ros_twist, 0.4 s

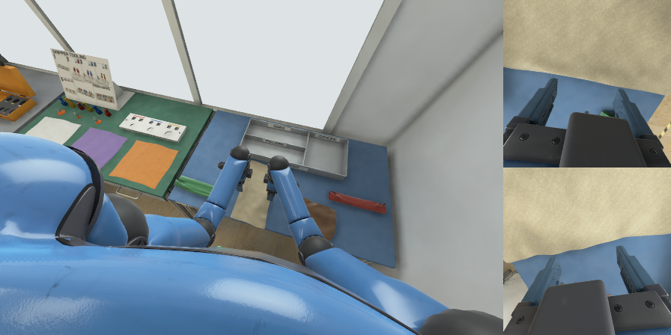R 478 33 68, 0 0 -100, 100 0 0, 85. L 482 184 66, 0 0 -100, -100 -1 0, 85. Base. Camera 95 20 897, 49 15 -86, 29 -96 0

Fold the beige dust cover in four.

right_twist: {linear: {x: 0.000, y: 0.000, z: 0.000}, angular: {x: 0.00, y: 0.00, z: 0.00}}
right_gripper: {position: 0.084}
left_twist: {linear: {x: -0.002, y: -0.025, z: -0.047}, angular: {x: 0.00, y: 0.00, z: 0.00}}
left_gripper: {position: 0.085}
cmd_vel: {linear: {x: 0.000, y: 0.000}, angular: {z: 0.000}}
